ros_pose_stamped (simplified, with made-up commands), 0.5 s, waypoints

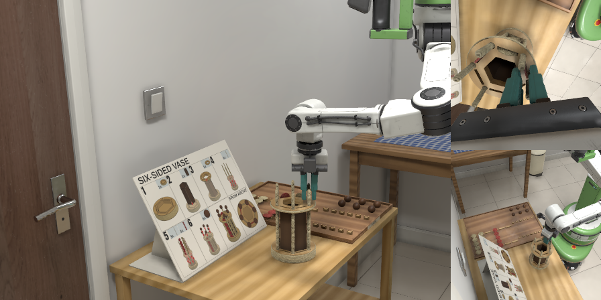R 596 298 179, 1 0 -100, -92 -38 -1, 16. Base. Camera 29 1780 774, 47 -84 -28, -88 -48 -3
pose: {position: {x: 0.5961, y: 0.2978, z: 0.1793}, orientation: {x: -0.831, y: 0.557, z: -0.004, w: 0.003}}
gripper: {position: 0.0155}
base: {forward: 0.0000, left: 0.0000, turn_left: 0.000}

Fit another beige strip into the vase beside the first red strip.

pose: {position: {x: 0.6372, y: 0.2680, z: 0.2422}, orientation: {x: -0.817, y: 0.576, z: -0.002, w: 0.001}}
gripper: {position: 0.0375}
base: {forward: 0.0000, left: 0.0002, turn_left: 0.000}
